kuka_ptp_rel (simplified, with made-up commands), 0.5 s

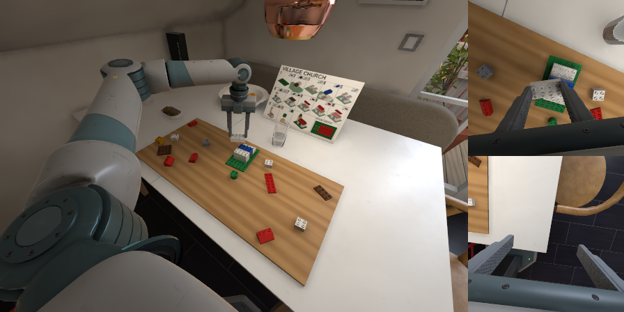R joints 136 60 -106 125 -58 98 -116, 420 -310 331, 0 0 -100, 0 -100 0, 128. L joints 98 58 -99 93 94 -88 66, 619 427 118, 0 0 -100, 54 -84 0, 57. Torso joints 596. Base. Head 38 43. Camera 119 52 576, 57 45 -69, 62 -78 0

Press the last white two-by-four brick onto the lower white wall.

R: PTP_REL {A1 0.11, A2 -0.05, A3 0.06, A4 -0.13, A5 0.14, A6 0.13, A7 -0.03}
L: PTP_REL {A1 -1.42, A2 -5.09, A3 0.24, A4 -4.85, A5 -0.29, A6 0.97, A7 -19.03}
L: GRIP(46.6)
SET_torso({t1 -1.4})
